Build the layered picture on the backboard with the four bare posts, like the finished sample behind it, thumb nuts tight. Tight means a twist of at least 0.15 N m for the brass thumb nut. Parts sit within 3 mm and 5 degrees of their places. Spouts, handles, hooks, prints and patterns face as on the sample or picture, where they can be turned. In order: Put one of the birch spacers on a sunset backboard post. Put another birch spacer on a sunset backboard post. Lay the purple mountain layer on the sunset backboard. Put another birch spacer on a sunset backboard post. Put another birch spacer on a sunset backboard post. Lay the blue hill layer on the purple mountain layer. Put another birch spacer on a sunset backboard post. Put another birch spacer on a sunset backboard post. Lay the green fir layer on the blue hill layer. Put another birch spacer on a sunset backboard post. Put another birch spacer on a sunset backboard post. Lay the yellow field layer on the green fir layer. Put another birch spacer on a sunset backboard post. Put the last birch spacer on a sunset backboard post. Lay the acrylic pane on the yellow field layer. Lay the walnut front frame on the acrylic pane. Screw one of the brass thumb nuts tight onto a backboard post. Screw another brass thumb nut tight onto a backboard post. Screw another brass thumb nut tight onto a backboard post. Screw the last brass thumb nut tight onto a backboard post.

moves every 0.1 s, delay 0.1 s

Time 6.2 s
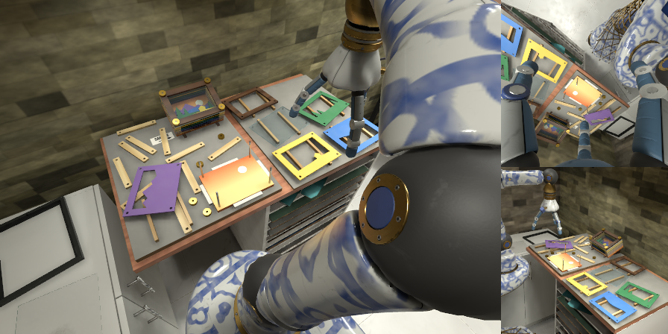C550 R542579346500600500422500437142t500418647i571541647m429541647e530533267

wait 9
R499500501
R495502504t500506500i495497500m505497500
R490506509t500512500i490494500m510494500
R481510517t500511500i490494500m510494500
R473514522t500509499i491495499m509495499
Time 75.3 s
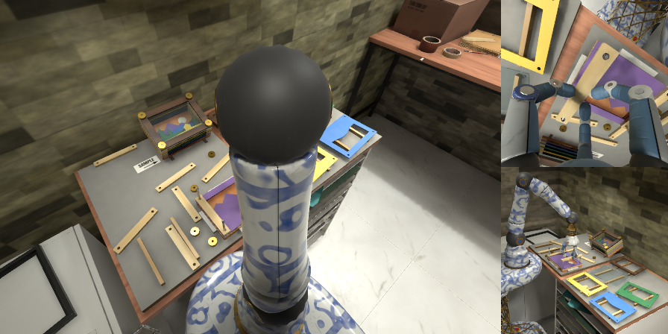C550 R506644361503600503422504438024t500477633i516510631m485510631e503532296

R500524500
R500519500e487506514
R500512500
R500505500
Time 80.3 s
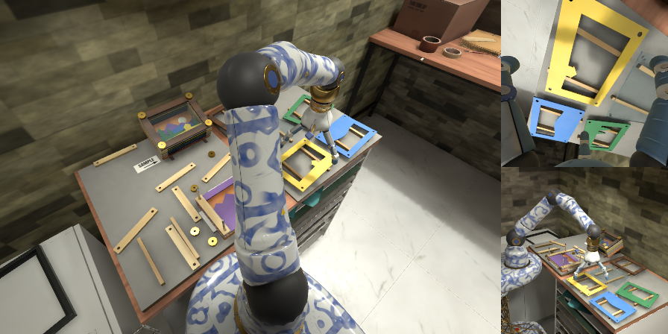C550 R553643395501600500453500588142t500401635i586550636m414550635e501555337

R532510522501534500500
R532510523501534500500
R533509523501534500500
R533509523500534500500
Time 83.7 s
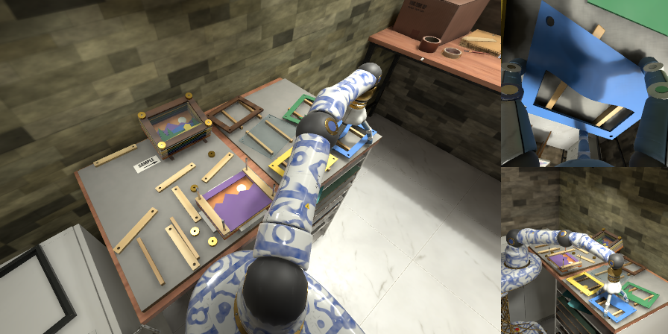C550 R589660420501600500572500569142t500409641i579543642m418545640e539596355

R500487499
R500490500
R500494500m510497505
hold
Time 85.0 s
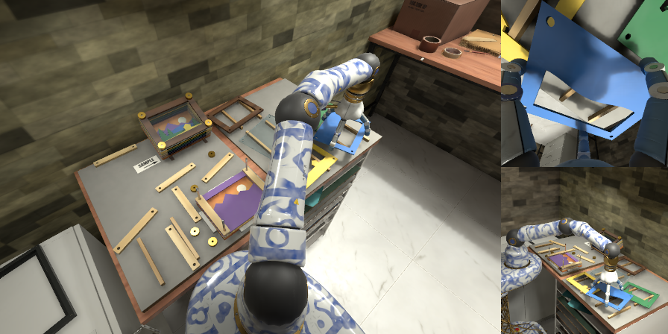C550 R578649412501600501543499590142t500410641i579544641m418545639e518576353

R460486471499463500500
R460486471498464500500e466466475
R460487471498464500500m511497505e470468472
R460486472498463500500e476467467
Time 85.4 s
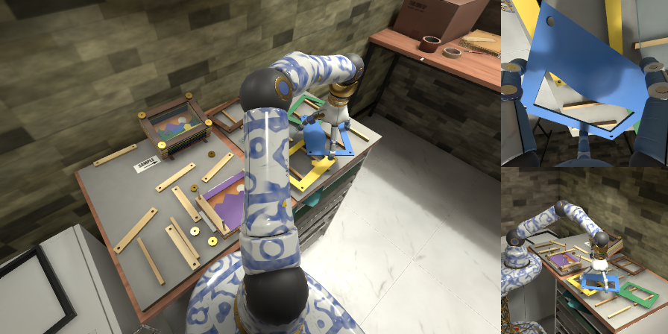C550 R560643399501600501489500599142t500410641i579544642m418545639e502559341

R460485471498463500500i489497504e481467464
R460486471499464501500e486469461
R460487472499463501500
R460487471499463500500
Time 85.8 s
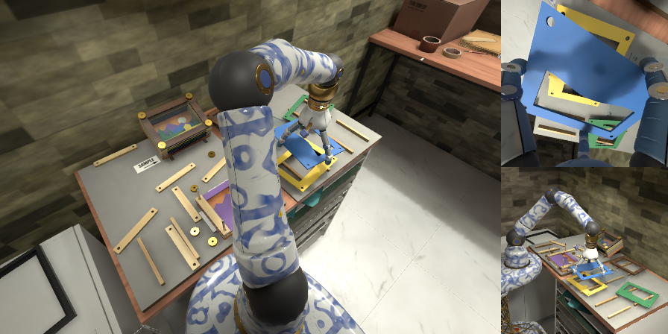C550 R542638386500600500437500578142t500410641i579544641m418545639e496545323

R460490471499463500500i489498505
R460493472498463501500
R460495472498463501500
R461498472499464500500
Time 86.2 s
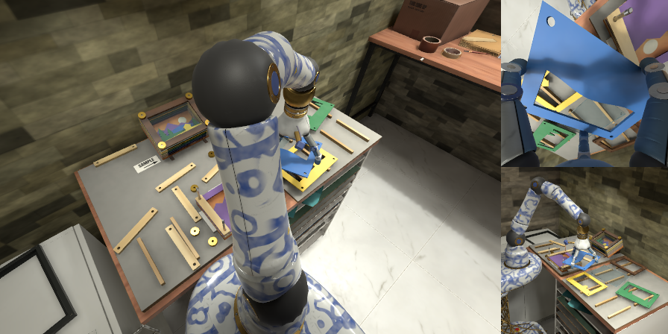C550 R525634374500600499405500531142t500410641i579545641m418545639e499535304

R460499471500463501500
R460500471499463501500
R461501471499464501500
R462503472499466501500
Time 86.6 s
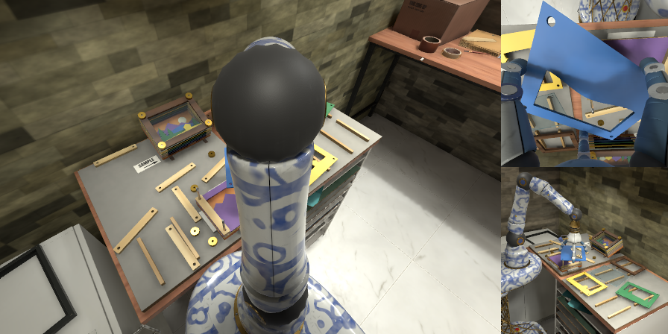C550 R507634361500600498403500474142t500410641i579545641m418545639e507531290

R468506477499472501500
R476509482499478501500m512497505
R486507490499487501500
R494504496500495501500
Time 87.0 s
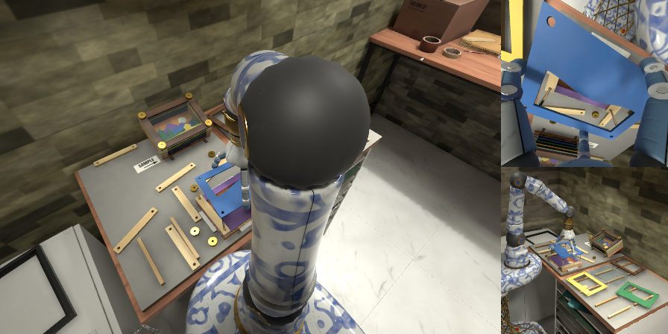C550 R494637351500600498421499439142t500410641i579545641m419545639e510531286

hold
R500501499
Ri489497504
hold
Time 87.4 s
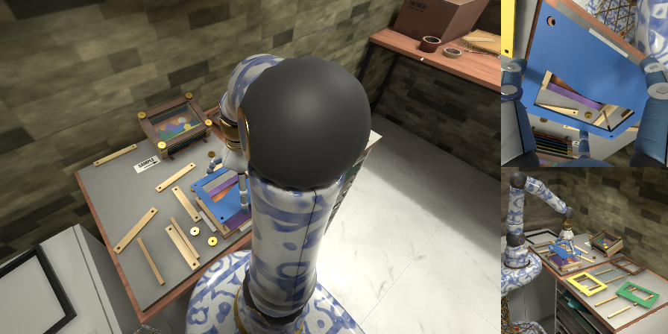C550 R493638351500600498422498437142t500410641i579545641m419545639e510531286

hold
R500500501
R501501501
R501503500m512498505
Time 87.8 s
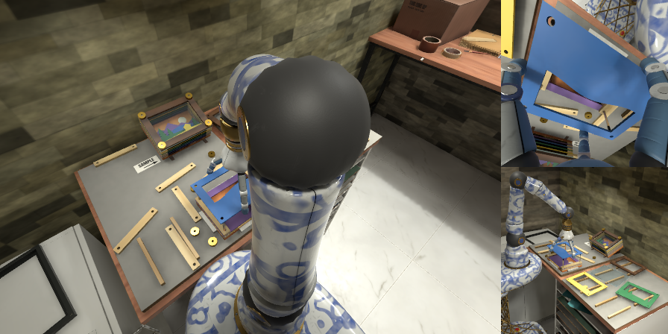C550 R493639351500600498422498437142t500410641i579545641m419545639e510531286

R501506500
R500511500i489497505
R500515500m511497505
R500520500
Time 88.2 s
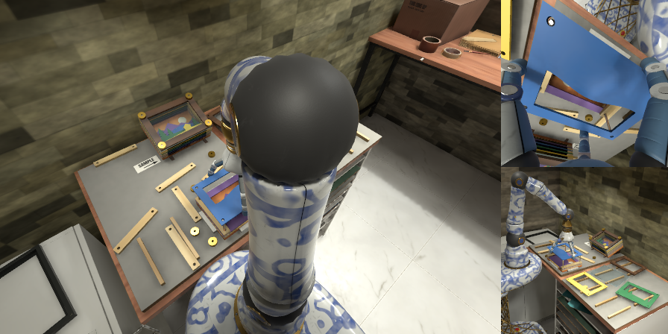C550 R494643351500600498422498437142t500410641i580545641m419546639e506531289

R500524500
R500522501
R500517500
R500510500
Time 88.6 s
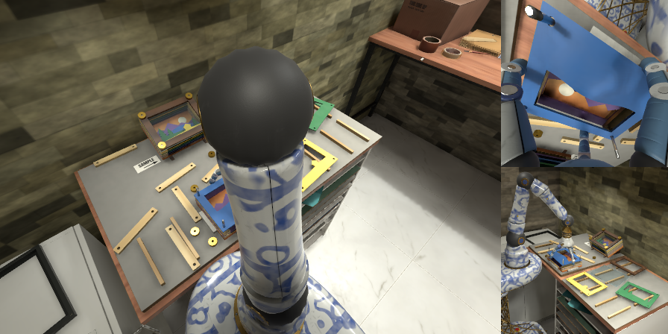C550 R494652351500600498422498437142t500410641i580545641m419546639e499533295

R500504500
Rt500502501
hold
hold
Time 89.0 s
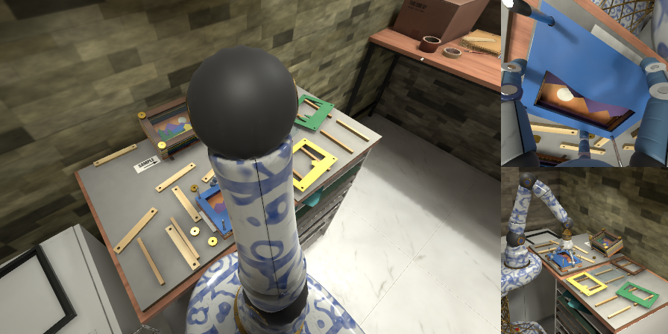C550 R494654351500600498422499437142t500410641i580545641m419546639e499533296

Rt500501501i494499503m505498503
Rt500501500i500500501m500500501
R500499500t500499499i501500499m499501499
R500497500t500498499i501501499m499501499
R500494500t500497498i502501498m499501498
R500489500t500497498i502502498m498502498
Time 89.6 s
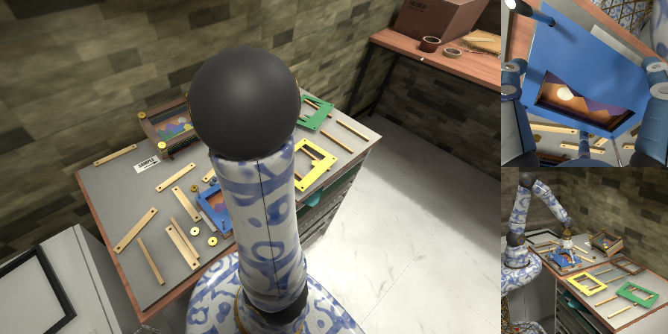C550 R494653351500600498422498437142t500408640i581546640m417547638e500533295

R500478500t500496497i504503496
R501468500t500496498
R501471500t500496498i502502498
R500478500
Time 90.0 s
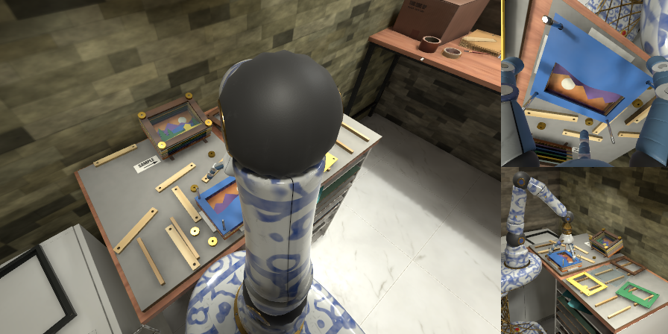C550 R494641351499600498422499437142t500403637i585548636m415548637e508531288

R500489500
R500497500
hold
hold
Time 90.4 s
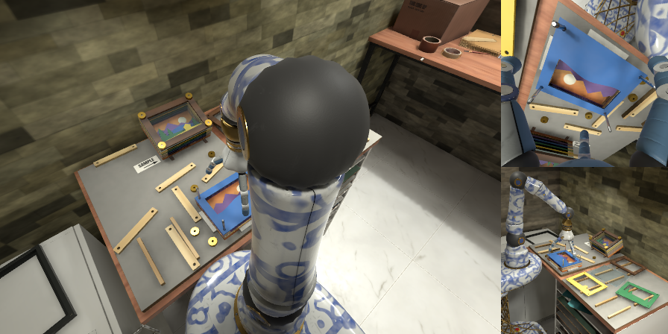C550 R494639351500600498422498437142t500402636i585549636m415548637e510531286

hold
Rt500502502i498499502m502499502
Rt500507505i493497505m506497505
Rt500512508i489494508m511494508
Rt500513508i488493508m512494508
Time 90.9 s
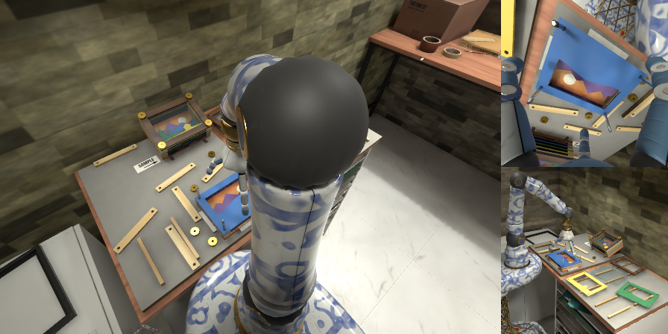C550 R494639351500600498422498437142t500408641i580546640m420546641e510531286

Ri491495506m509495506
Rt500505503
hold
hold
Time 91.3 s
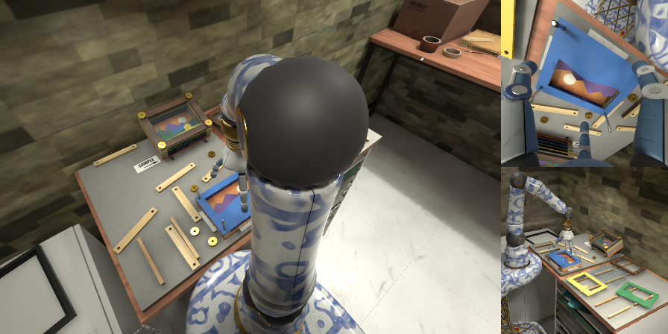C550 R494639351500600498422498437142t500418647i571541646m429541646e510531286

R494495502500497500500
R485490505500493500500
R473485509500488500500
R463482513500484500500
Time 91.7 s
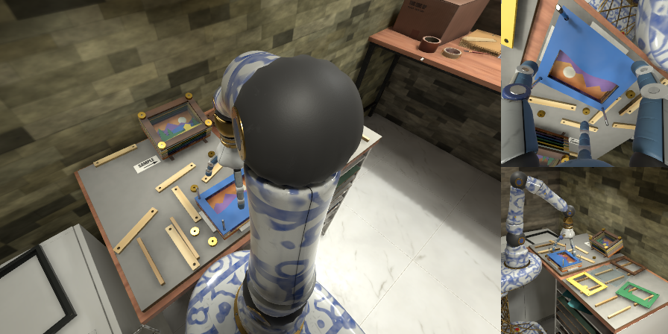C550 R487635353500600498429499430142t500418647i571541646m429541647e507531287

R456484515501481500500
R452488516501479501500e470505511
R450490516500478501500
R449491517500478500500
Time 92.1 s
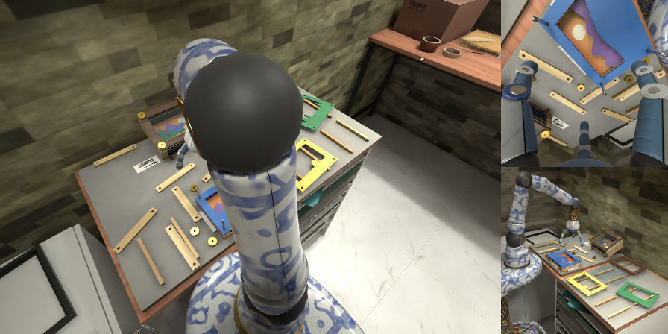C550 R466629360501600498455499411142t500418647i571541646m429541647e495533293

R450492517501478501500
R449491517501478501500
R450491517501478501500
R450492517501478501500
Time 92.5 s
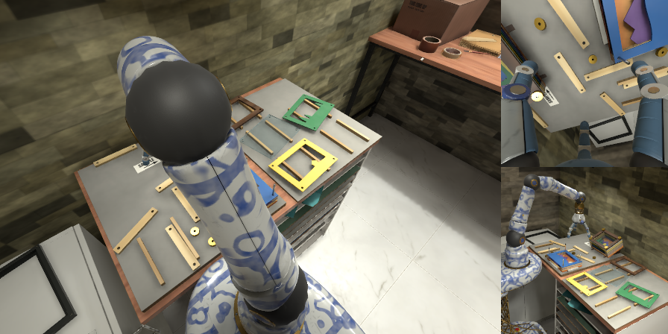C550 R444625368502600499487499401142t500418647i571541646m429541647e480539300

R450492517500478501500
R450493517500479501500
R452499517501480501500
R456507516501480501500
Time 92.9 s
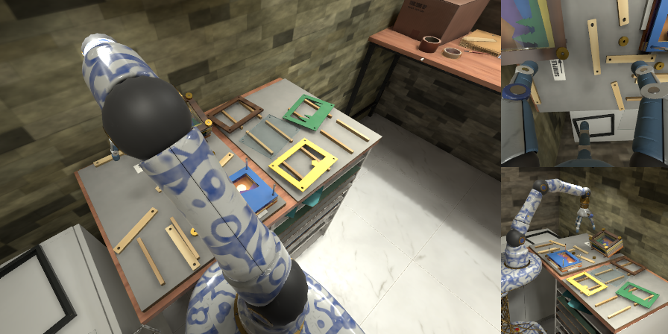C550 R422622375502600500520499402142t500418647i571541646m429541647e468549310

R459520515501482501500
R464532513501484501500e475533519
R467538512500486501500e476536518
R468540512500486501500
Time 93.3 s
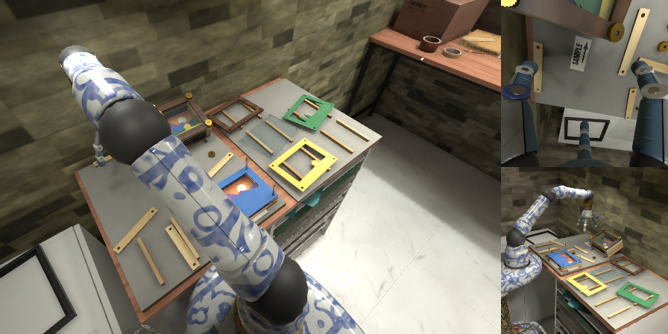C550 R405635381502600500545499411142t500418647i571541646m429541647e456565319

R469540513501487501500
R472538511501488501500
R479528508501491501500e494536518
R487518507501495501500e500526514
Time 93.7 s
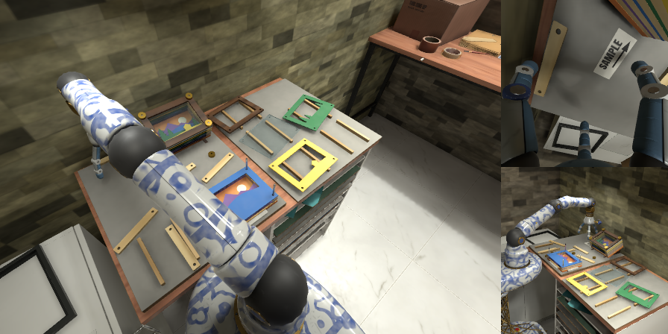C550 R392651385502600500561499420142t500418647i571541646m429541647e450584328

R495508505
R498503501500499501500
R500500500
hold
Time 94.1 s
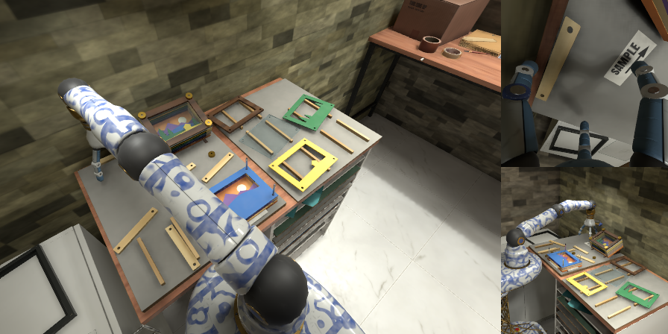C550 R391653386501600500563500422142t500418647i571541646m429541647e450588330

hold
R500503500
R500507500
R500510500
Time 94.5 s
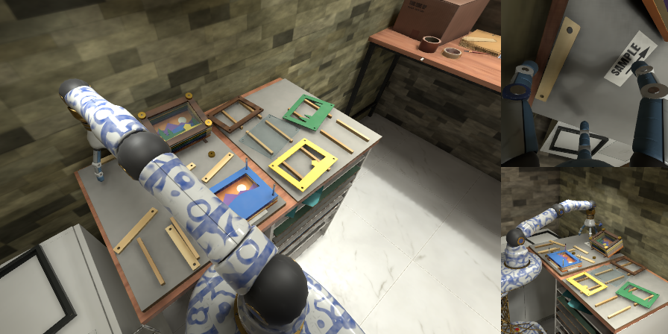C550 R391654386501600500562500422142t500418647i571541646m429541647e450588330

R500510500
R500508500
R500505499
R502503498
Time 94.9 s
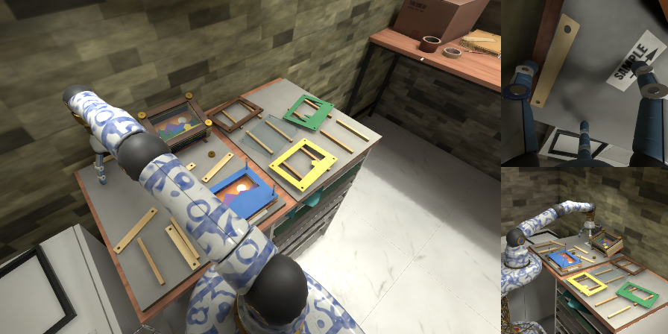C550 R391658385501600500562500422142t500418647i571541646m429541647e449588330

R504500496
R505499494
R507499491
R507499490
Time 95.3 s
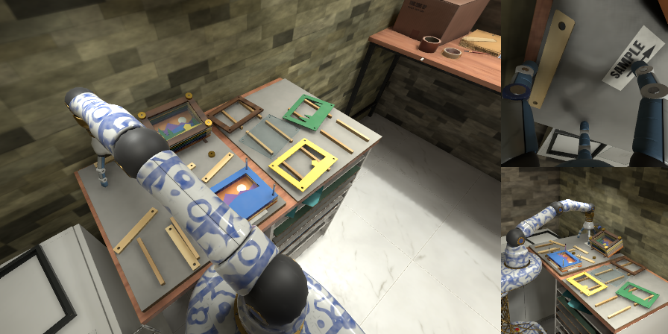C550 R393658383501600501562500422142t500418647i571541646m429541647e451581327

R508499490500501500500
R508500491
R508500491e509485498
R508500491
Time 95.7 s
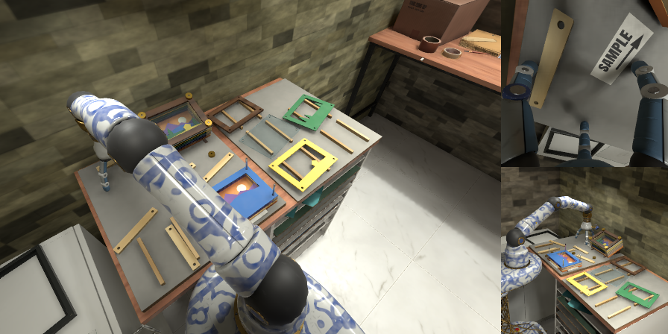C550 R396658379501600501562500421142t500418647i571541646m429541647e454574325

R508499491
R505499492e507490499
R504499494e507493502
R502498499e504497502
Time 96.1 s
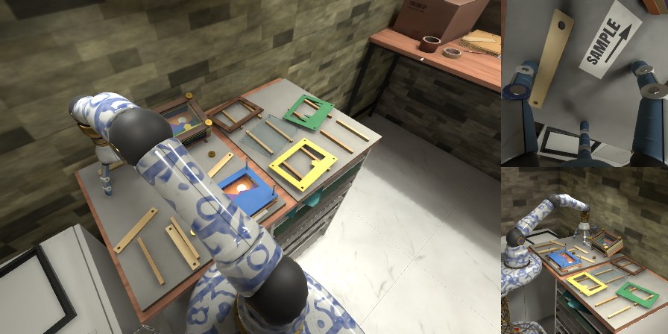C550 R399658375501600501562500421142t500418647i571541646m429541647e457569324

R500495501e503500503
R499490501
R499487501
R499488501
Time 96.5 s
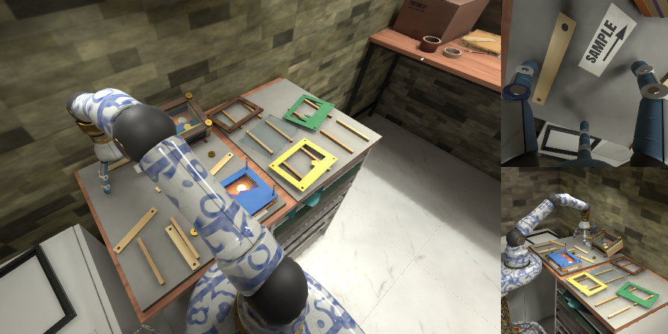C550 R399654376501600500562500421142t500418647i571541646m429541647e458568324

R500491501
R501495500
hold
hold
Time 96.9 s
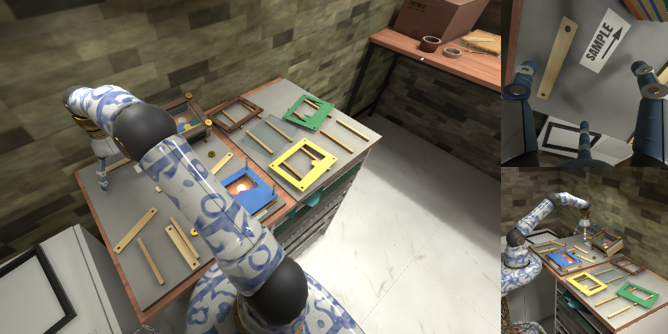C550 R399652376501600501562500421142t500418647i571541646m429541647e458568324

R499498501500503500500t500503500i497498500m502499500
R499496501500507501500t500509500i492495500m507496500
R499494502500513501500t500512500i489494500m510494500
R499493503500519500500t500510500i490494500m510494500
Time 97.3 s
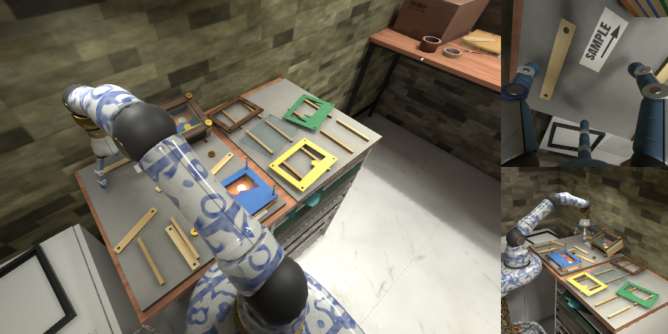C550 R398650376500600501552501415131t500426647i563537647m436537647e458568324

R498495503500521500500t500508500i490494500m509495500
R497497504501522501500t500506500i490494500m509495500
R497498504501523501500t500505500i490494500m510494500
R498499504500524501500t500506500i490494500m509494500
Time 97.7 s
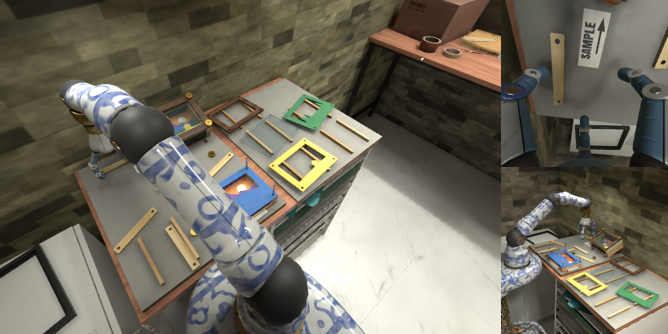C550 R397649378499600502521502402107t500435647i551530647m447531647e456569323

R498500504500523501500t500507500i489494500m510494500
R498500503500522501500t500508500i489494500m510494500
R498500503500522501500t500508499i490494496m510495499
R498500504500523501500t500508500i490494492m510494495
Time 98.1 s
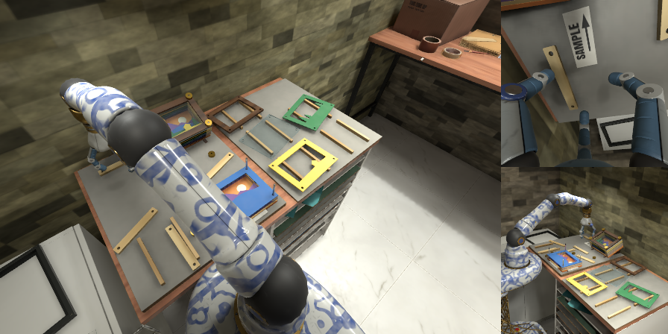C550 R396649380498600502485502401083t500444647i539523646m458524647e455570323

R498499504500523501500t500509500i489494488m511494491
R498499504500523501500t500509500i490494489m511494487
R498500503500522501500t500511494i491495493m510494490
R498500504500523501500t500512490i497498497m508496494
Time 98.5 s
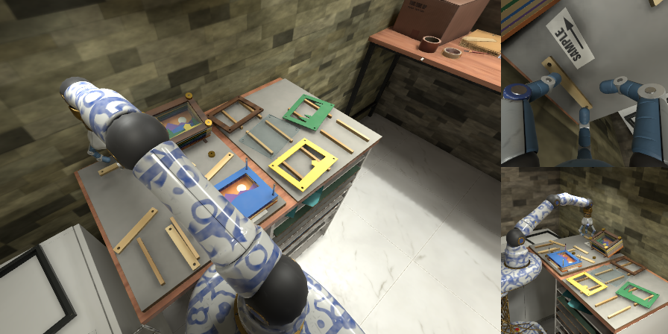C550 R395649381498600503452502413055t500456646i526515633m472516634e454572323

R498500504500523501500t500512488i497498499m503498498e493505497
R498500504500523501500t500512491m502499500
R497499503500523501500t500507497m502499499
R498500503500523501500t500498503i496498498m505497498
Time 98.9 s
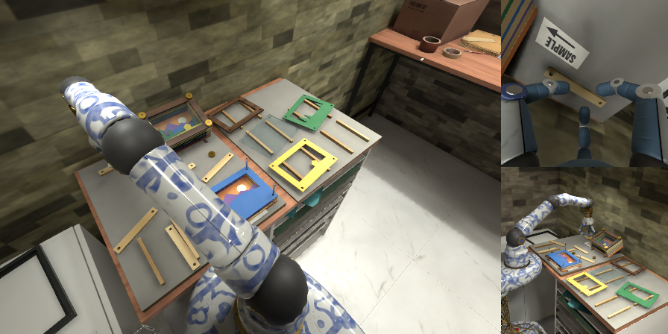C550 R394649383498600504424501435040t500471634i524514632m476514633e451574322

R498500504500523501500t500496502i500500501m501500500
R498499504500522502500t500501498i500500501
R499500504500523501500t500504496m498501501
R498500504500523501500t500505497
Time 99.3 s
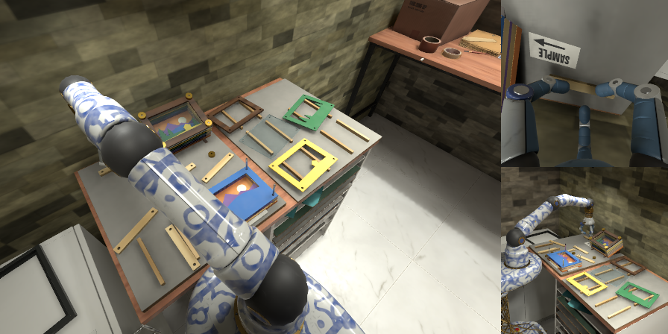C550 R393649385497600505406499466039t500470634i523513633m478513632e450576323

R497500504500523502500t500503499
R498500504500523502500
R498500503499522502500t500501500
R498500503499522502500
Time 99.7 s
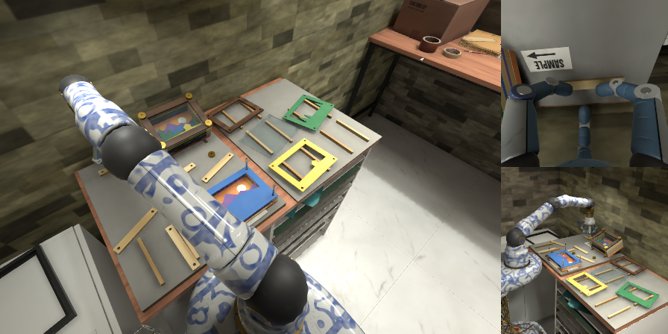C550 R392649387496600506400496501037t500473633i523513633m477513632e449579323

R498501504500523501500
R497502504500523501500
R498504504499523502500
R498505504499522502500
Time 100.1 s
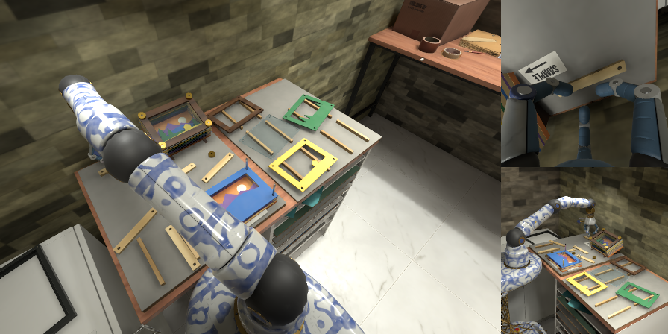C550 R391650388497600506407495536037t500473633i523513633m477513632e448582324

R498505504500522502500
R498506504500523502500
R498506503499522502500
R498506503499520502500
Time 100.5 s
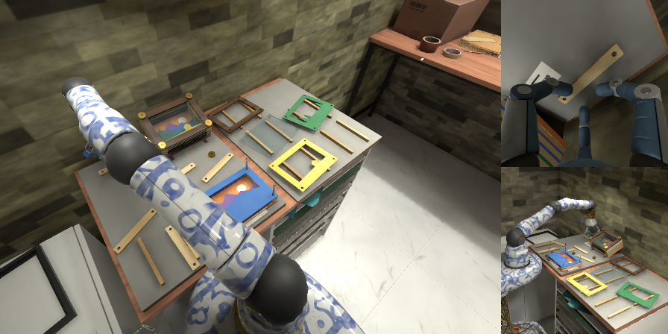C550 R390652390496600507425492566037t500473633i523513633m477513632e447585325

R499506503500515502500
R499504502500509501500
R500502500500504500500
R500501500500501500500
